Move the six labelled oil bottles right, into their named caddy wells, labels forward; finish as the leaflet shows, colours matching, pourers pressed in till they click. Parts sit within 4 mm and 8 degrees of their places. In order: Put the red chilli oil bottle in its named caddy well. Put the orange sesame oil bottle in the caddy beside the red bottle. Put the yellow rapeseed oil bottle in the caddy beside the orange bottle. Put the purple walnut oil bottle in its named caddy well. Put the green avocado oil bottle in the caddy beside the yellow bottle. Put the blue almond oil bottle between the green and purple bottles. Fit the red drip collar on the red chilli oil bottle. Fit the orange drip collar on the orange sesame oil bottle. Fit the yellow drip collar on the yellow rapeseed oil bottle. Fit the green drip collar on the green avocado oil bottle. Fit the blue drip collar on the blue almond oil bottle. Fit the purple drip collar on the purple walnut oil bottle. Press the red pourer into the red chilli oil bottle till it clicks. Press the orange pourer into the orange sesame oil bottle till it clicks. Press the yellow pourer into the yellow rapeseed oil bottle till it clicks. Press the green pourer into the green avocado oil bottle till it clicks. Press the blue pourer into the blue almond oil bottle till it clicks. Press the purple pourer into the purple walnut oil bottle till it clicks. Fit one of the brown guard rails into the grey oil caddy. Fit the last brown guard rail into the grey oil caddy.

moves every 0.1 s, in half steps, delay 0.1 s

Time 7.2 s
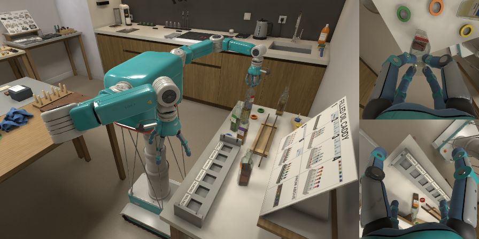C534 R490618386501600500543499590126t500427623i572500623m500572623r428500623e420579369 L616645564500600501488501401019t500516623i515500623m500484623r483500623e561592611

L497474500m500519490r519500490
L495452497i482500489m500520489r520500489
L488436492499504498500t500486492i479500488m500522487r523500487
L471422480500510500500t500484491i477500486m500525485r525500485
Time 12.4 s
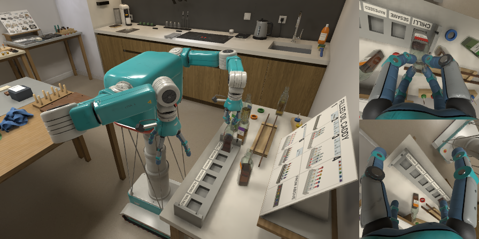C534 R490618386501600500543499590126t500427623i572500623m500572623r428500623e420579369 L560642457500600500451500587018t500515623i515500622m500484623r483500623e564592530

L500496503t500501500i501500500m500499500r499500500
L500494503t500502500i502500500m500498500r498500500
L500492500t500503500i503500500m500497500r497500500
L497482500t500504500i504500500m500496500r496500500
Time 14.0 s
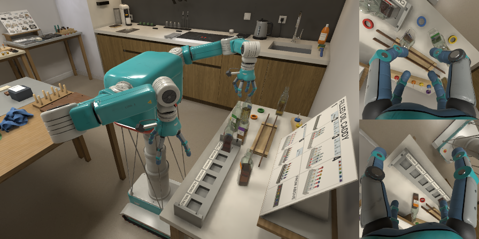C534 R490618386501600500543499590126t500427623i572500623m500572623r428500623e420579369 L582621492500600500418501558052t500533623i533500623m500468623r467500623e572582565

L558530592500466500500
L550528583500476500500
L540524571501486502500
L527516548502494499500e493502539
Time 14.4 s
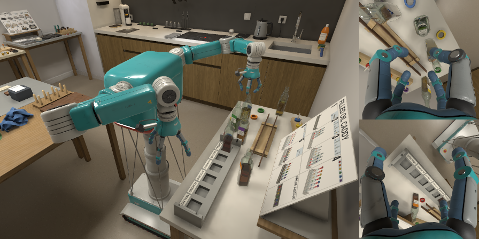C534 R490618386501600500543499590126t500427623i572500623m500572623r428500623e420579369 L594627511500600499408500539052t500533623i533500623m500468623r467500623e572586580

L516508528502498499500
L507500512
hold
L498498501
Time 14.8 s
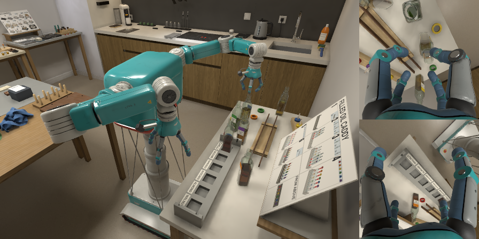C534 R490618386501600500543499590126t500427623i572500623m500572623r428500623e420579369 L598629516500600500407500538052t500533623i533500623m500468623r467500623e571585583

hold
hold
B500500495
B499500487
B499500475
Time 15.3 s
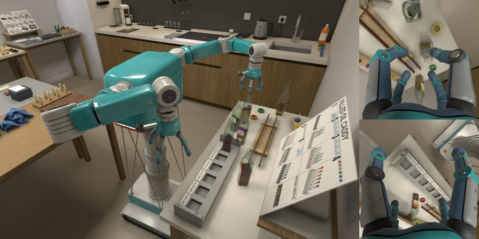C534 R489618386501600500543499590126t500427623i572500623m500572623r428500623e418579370 L598630516500600500408500538052t500533623i533500623m500468623r467500623e572585582

R493496501 L494496500 B499499465
B499498457
L500498497 B498497450
R500500500 B498496441
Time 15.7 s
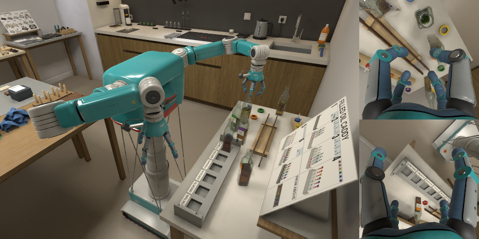C534 R476618385501600500552499585126t500427623i572500623m500572623r428500623e402579377 L597629502501600500412500548052t500533623i533500623m500468623r467500623e580585569

B497494435
R497498500 B497492430
L501498498 B497490424
R498498499 B498488419
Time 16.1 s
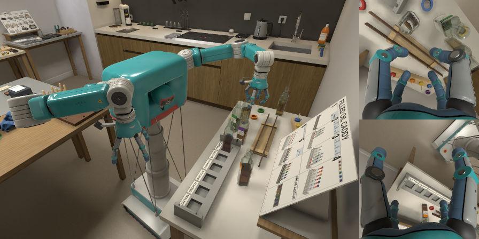C534 R452618385501600500568499574126t500427623i572500623m500572623r428500623e377579393 L593629477501600500423500563052t500533623i533500623m500468623r467500623e589585545

L498498499 B498486417
B498483417
B498481417
B500478416
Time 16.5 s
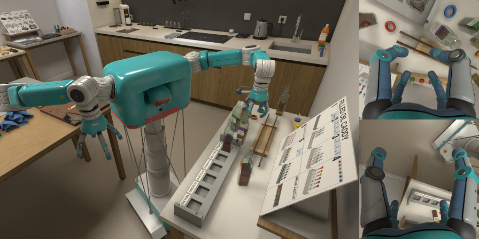C534 R423618392501600500583499556126t500427623i572500623m500572623r428500623e352579417 L583630449501600500439500580052t500533623i533500623m500468623r467500623e594586516

R498498499 B501476419
B501474427
B502472437
B502470444
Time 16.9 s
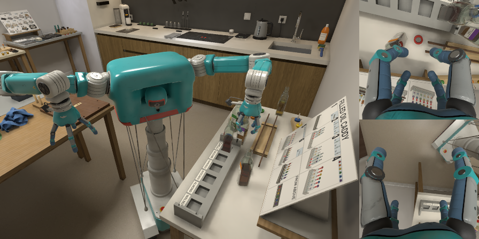C534 R397618405501600500594499535126t500427623i572500623m500572623r428500623e334579445 L565630422501600500460500592052t500533623i533500623m500468623r467500623e593586485

R498498498 B501468454
R500498498 B500466461
R502496502 L502496504 B500465463
B501463470
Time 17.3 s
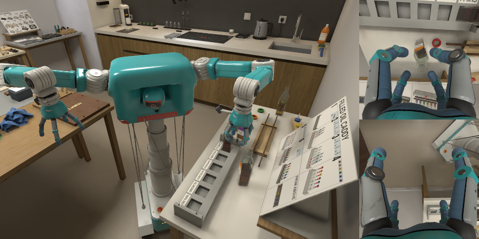C534 R384618414501600499598499521126t500427623i572500623m500572623r428500623e328579461 L553630408501600500473500596052t500533623i533500623m500468623r467500623e589585468

B501462482
R502498498 L500500500 B500461497
L504498504
hold
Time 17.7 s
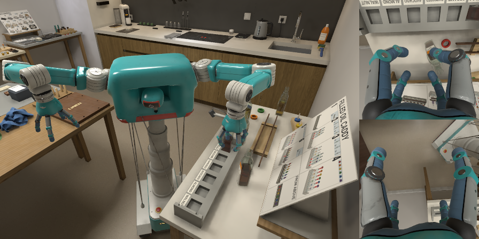C534 R381618416501600500598499517126t500427623i572500623m500572623r428500623e327579464 L549630403501600500477500597052t500533623i533500623m500468623r467500623e588585464

hold
hold
hold
R500498502
